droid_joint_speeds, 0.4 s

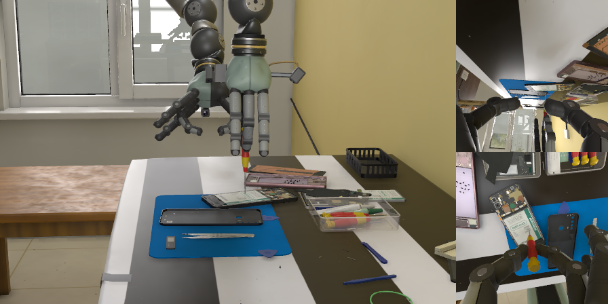R joints 92 -7 -115 93 -70 3 -80, 404 65 812, -2 -9 -100, -1 -100 9, 5, tips 0 -13 144, 23 78 145, 0 11 146, -23 78 145. L joints 76 80 -119 112 -30 23 -63, 347 263 786, 0 -71 -70, 100 0 0, 29, tips 0 25 129, 23 -102 129, 0 -22 131, -23 -103 129. Torso joints 724. Base. Camera 307 -1061 1051, 6 97 -22, 100 -6 0

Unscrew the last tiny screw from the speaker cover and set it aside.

[-0.14, 0.04, 0.10, -0.32, 0.00, 0.07, 1.74, 1.00, 0.000, 0.000, 0.000, 0.000, 0.000, 0.000, 0.000, 0.000, 0.000, 0.000, 0.000, 0.000, -0.01, -0.01, -0.01, -0.01, 0.01, 0.00, 0.00, 0.77, 0.000, 0.000, 0.000, 0.000, 0.000, 0.000, 0.000, 0.000, 0.000, 0.000, 0.000, 0.000, 0.005, 0.000, 0.000, 0.000]
